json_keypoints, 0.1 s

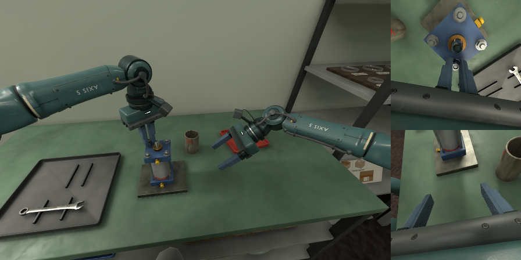R 493 -139 95, -1 77 -64, 100 0 -1, 85. L 521 79 165, -2 1 -100, -60 80 2, 13. Base. Camera 114 -11 501, 79 -10 -61, -13 -99 0
{"right": {"points": [493.9, -231.1, 171.6, 440.1, -139.2, 95.2, 545.5, -138.8, 94.2]}, "left": {"points": [522.7, 77.9, 284.5, 511.0, 92.5, 164.8, 530.4, 66.3, 164.2]}, "base": [0.0, 0.0, 0.000]}

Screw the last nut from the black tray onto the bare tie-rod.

{"right": {"points": [494.5, -231.2, 170.9, 440.7, -139.3, 94.6, 546.0, -138.9, 93.5]}, "left": {"points": [525.0, 77.7, 285.5, 522.2, 93.5, 165.7, 525.0, 64.5, 165.4]}, "base": [0.1, 0.0, 0.000]}
